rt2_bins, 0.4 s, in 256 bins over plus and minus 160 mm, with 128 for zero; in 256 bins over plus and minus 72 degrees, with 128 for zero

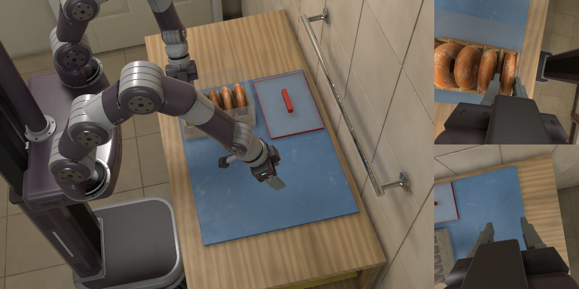R 551 -246 190, 42 0 -91, 1 -100 0, 60. L 355 142 94, 1 -42 -91, -100 -1 0, 30. Base. Camera 365 -935 1392, 3 56 -83, 98 -17 -8

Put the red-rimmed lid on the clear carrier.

0 128 128 128 128 128 128 93 128 132 138 128 128 128 171 128 128 128
